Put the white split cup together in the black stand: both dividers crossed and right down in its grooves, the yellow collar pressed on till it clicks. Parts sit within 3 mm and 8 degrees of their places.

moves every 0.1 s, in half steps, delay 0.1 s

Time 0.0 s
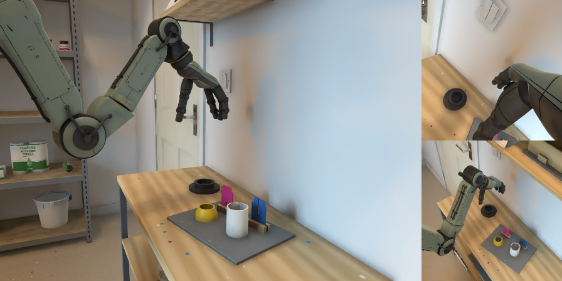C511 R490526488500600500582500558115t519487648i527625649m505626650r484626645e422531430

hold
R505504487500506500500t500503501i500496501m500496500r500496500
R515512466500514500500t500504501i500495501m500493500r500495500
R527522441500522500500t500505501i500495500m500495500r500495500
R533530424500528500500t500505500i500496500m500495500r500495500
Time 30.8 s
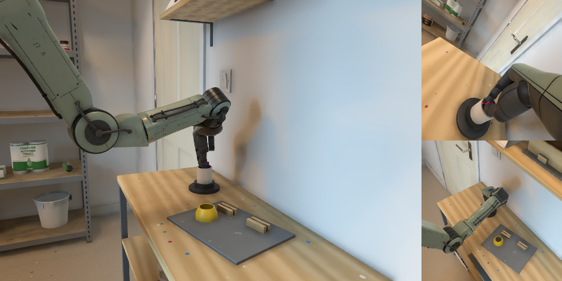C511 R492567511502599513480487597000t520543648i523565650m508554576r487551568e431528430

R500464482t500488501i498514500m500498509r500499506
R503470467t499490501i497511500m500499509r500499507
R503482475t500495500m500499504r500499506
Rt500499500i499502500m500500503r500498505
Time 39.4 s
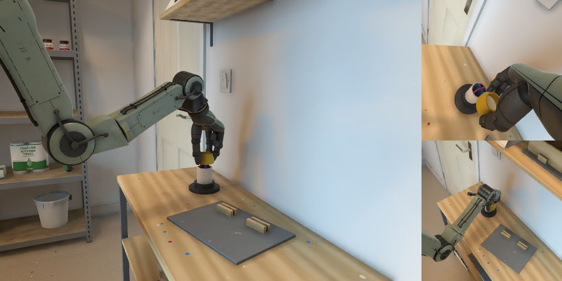C511 R494561505499600499559501581052t520518649i531589650m508589650r487552567e418533427

R498516558500514498500
R500522531t500517497i499492498m500492497
R500524508502502500500t501517498m500492498
R500516498t501516498
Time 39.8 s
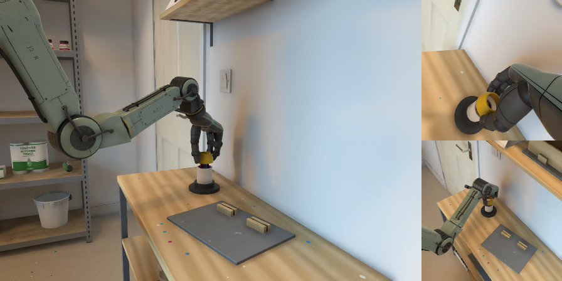C511 R494565513499600499564501577052t519517649i531589650m508589650r487552567e419532431

Rt501519498i499491499m500491498
R500502498t501521497
Ri499490498m500490497
Rt501520497
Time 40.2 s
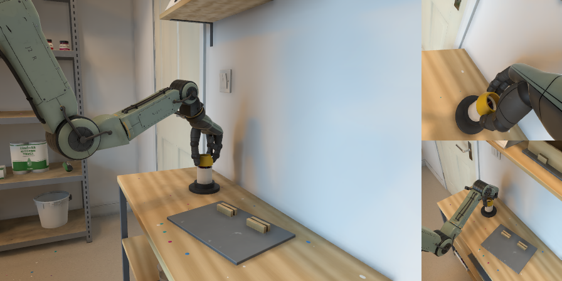C511 R494566513500600500564501577052t519518649i531589650m508589650r487552567e418532430

Rt501519497i499491498m500491497
R500502500m500491498
R502508500
R502512500t502520497
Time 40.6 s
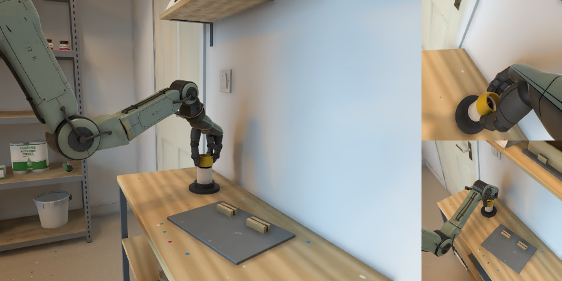C511 R494566513500600500564501577052t519518649i531589650m508589650r487552567e418532430

R500512500
R500512500
R500512500
R500510500
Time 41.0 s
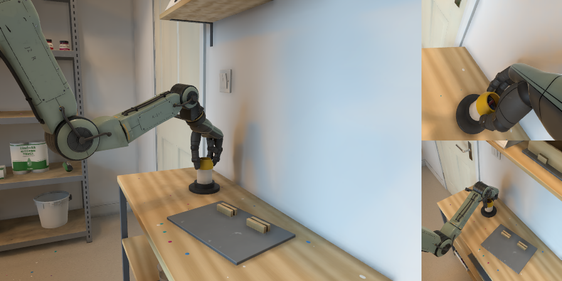C511 R494569513500600499564501577052t520518649i531589650m508589650r487552567e418532430

R500510500
R500508500
R500510500
R500510500500500500500
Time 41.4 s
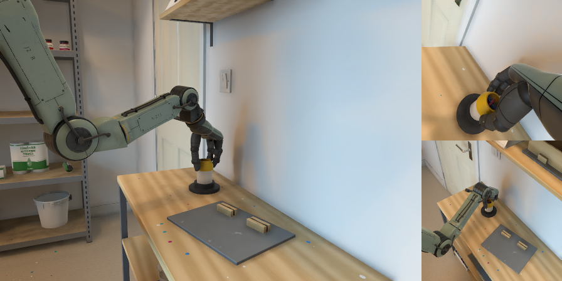C511 R494570513500600500564500577052t520518649i531589650m508589650r487552567e418532430

hold
hold
R500500500t501522497i498490499m500490498
R500492500
R500492500
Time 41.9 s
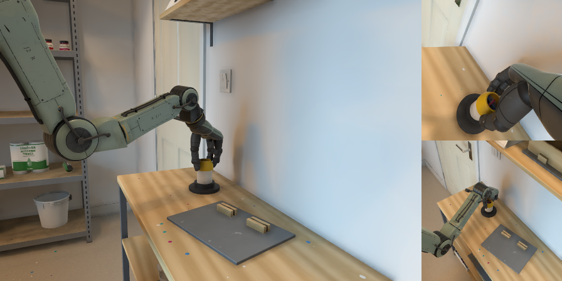C511 R494570513500600500564500577052t520518649i531590650m508589650r487552567e417532430

Rt501520497m500490497
Rt501519497i499490498
Rt501518497m500491497
R500498500t500517497i499491498
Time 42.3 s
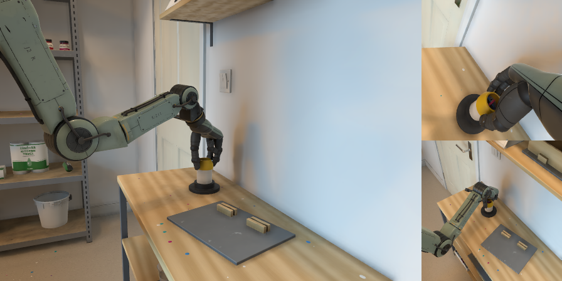C511 R494569513500600500564500577052t520518649i531589650m508589650r487552567e418532430

Rt500517498
R500504500t501519498
R500508500t501521497i499491499m500491498
R500506500t501522497
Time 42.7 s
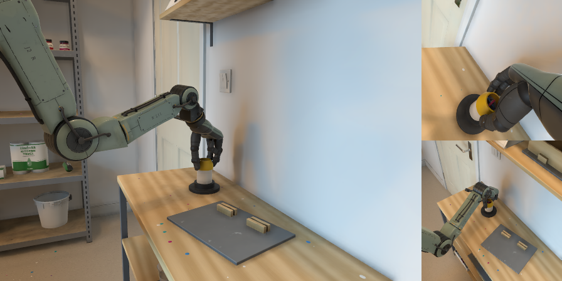C511 R494570513500600500564500577052t519517649i531589650m508589650r487552567e417532430

hold
Rt501520497
hold
Rt501514498i499493499m500493498
Rt500505500i500498500m500498500
R500500500t500499500i500501500m500501500
hold
Ri500501500m500501500
Rt500499500i500501500m500501500
R500498500t500497500i500503500m500503500
R500490500t500494500i500508500m500509500r500498503
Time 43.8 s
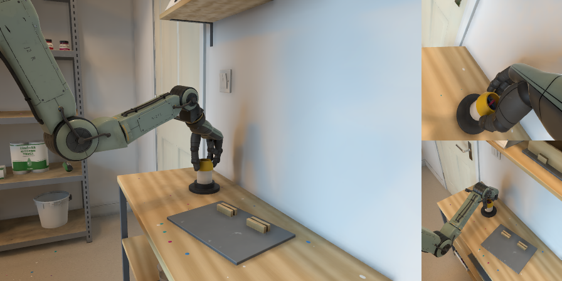C511 R494570513500600500564500577057t520515649i531592650m508591650r487552567e417532430

R500478500t500493500i500510500m500510500r500497507
R500464500t500492500i500511500m500511500r500497508
R500452498t500491500i500510500m500510500r500499507
R495442495t500495500r500500505
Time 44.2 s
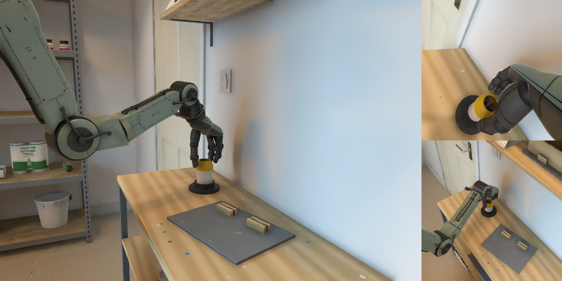C511 R494562513500600500564500577081t519505649i531605650m508605650r487549576e419532431

R489434488r500500503
R485442485
R484456483t500501500r500500501
R490478490
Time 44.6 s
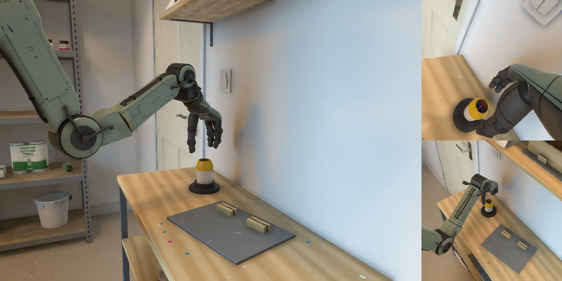C511 R492551510500600500564500577087t519503649i531608650m508609650r487549579e419531431

hold
hold
R500500500
hold
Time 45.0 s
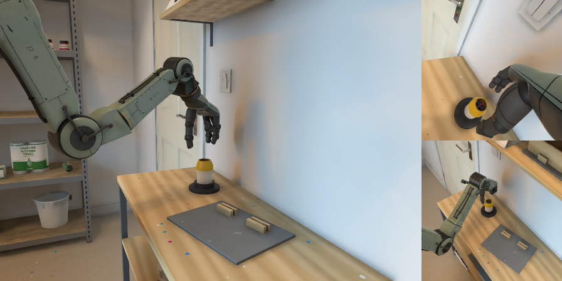C511 R491549509500600500564500577086t519504649i531608650m508609650r487549579e419531431

hold
hold
hold
hold
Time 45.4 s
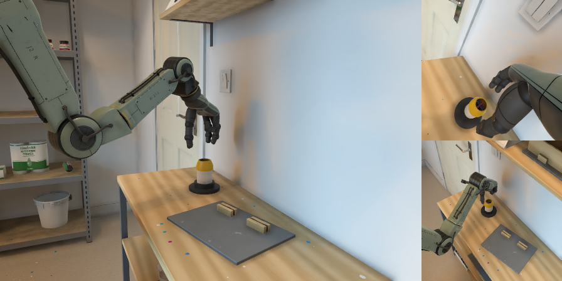C511 R491549509500600500564500577086t519504649i531608650m508609650r487549579e419531431

hold
hold
hold
hold
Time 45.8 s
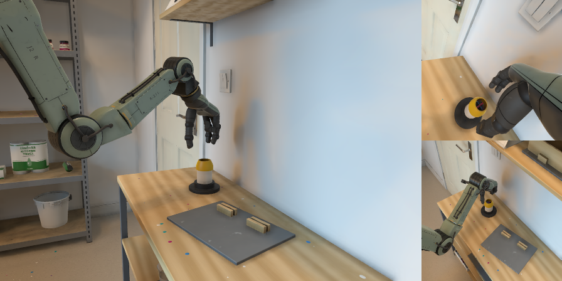C511 R491549509500600500564500577086t519504649i531608650m508609650r487549579e419531431

hold
hold
hold
hold
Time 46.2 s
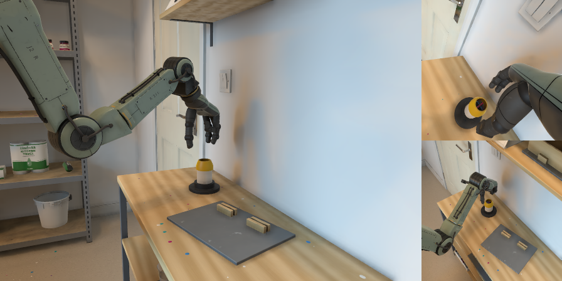C511 R491549509500600500564500577086t519504649i531608650m508609650r487549579e419531431

done
